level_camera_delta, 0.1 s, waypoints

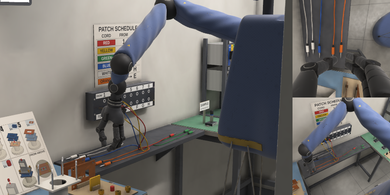R -162 557 1904, -16 98 12, 77 21 -60, 21, tips 0 -22 177, 15 21 178, -15 21 178. Base. Camera 1481, 0 18 98, 100 0 0

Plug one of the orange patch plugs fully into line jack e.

R490560520490499486501t500500500i500500500m500501500 B500501500
